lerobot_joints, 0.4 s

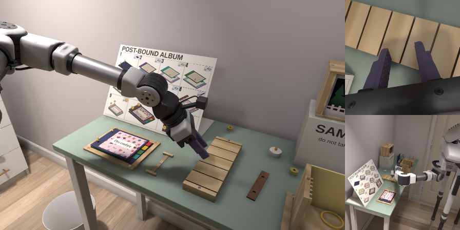R joints -44 97 104 127 105 39 -19, 647 -241 77, 21 -57 -79, -95 -33 -2, 35. Torso joints 633. Base. Camera 131 -333 468, 83 29 -48, 34 -94 1
{"j1.pos": -44.3, "j2.pos": 97.3, "j3.pos": 103.8, "j4.pos": 127.4, "j5.pos": 105.1, "j6.pos": 38.5, "j7.pos": -18.6, "grip.pos": 32, "t1.pos": 633.5, "forward.pos": 0.0, "left.pos": 0.0, "turn_left.pos": 0.0}

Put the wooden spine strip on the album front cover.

{"j1.pos": -26.7, "j2.pos": 87.5, "j3.pos": 100.1, "j4.pos": 128.0, "j5.pos": 135.7, "j6.pos": 66.0, "j7.pos": -68.3, "grip.pos": 32, "t1.pos": 633.4, "forward.pos": 0.0, "left.pos": -0.1, "turn_left.pos": 0.0}
